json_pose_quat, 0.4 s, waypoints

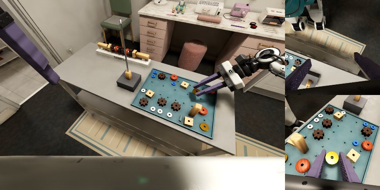R 475 -282 821, 1 67 -75, 100 -2 0, 39. L 300 270 1084, 0 0 -100, -11 99 0, 128. Camera 142 0 1257, 57 0 -82, 0 -100 0
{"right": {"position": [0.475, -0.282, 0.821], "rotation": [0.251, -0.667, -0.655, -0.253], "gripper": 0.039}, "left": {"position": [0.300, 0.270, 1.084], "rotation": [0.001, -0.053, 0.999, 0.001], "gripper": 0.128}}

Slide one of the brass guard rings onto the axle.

{"right": {"position": [0.504, -0.183, 0.931], "rotation": [0.238, -0.699, -0.619, -0.267], "gripper": 0.000}}
